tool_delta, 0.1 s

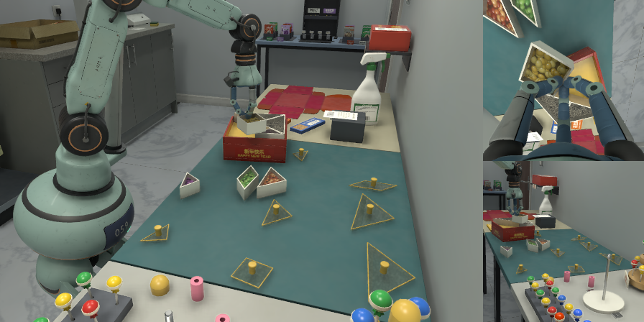R 16 376 1095, 3 100 -6, -45 6 89, 0, tips 0 -9 147, 6 4 146, -6 4 146. Base. Camera 537, 0 44 90, 100 0 0

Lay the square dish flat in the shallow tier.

R470543500499499484501t500514493i486491490m514490490 B500500500
